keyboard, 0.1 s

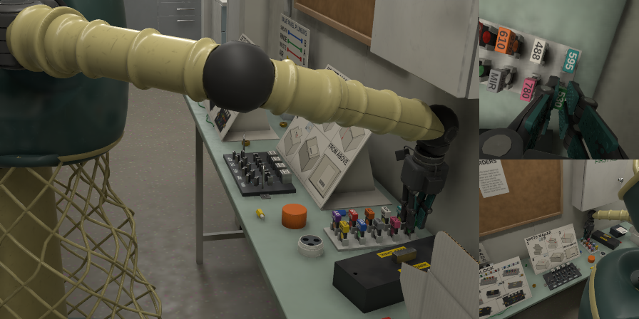R 401 623 1188, -4 99 15, 98 0 21, 12. Camera 1532, 1 38 92, 100 -2 0

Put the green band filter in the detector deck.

> r8 x12
